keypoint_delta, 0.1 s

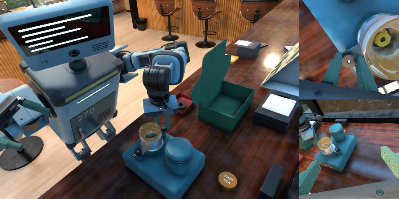R -347 328 365, 89 42 -15, -19 7 -98, 110. L -13 515 515, 0 100 -1, -100 0 -7, 26. Base. Camera 650, -7 60 80, 99 12 0

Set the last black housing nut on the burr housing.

R500500500 L500500500507500513493500487 B500500500
